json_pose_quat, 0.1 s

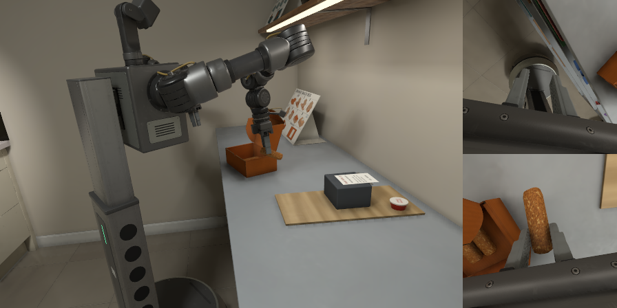R 434 -257 130, 7 -12 -99, -51 -86 7, 29. L 458 301 162, 6 -21 -97, 9 -97 22, 32. Base. Camera -358 -1041 490, 58 75 -31, 77 -63 -8
{"right": {"position": [0.434, -0.257, 0.130], "rotation": [0.049, 0.963, -0.261, 0.049], "gripper": 0.029}, "left": {"position": [0.458, 0.301, 0.162], "rotation": [0.109, 0.993, 0.049, 0.024], "gripper": 0.032}, "base": [0.000, 0.000, 0.000]}

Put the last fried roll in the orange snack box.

{"right": {"position": [0.422, -0.203, 0.127], "rotation": [0.031, 0.983, -0.176, 0.040], "gripper": 0.028}, "left": {"position": [0.458, 0.300, 0.162]}}
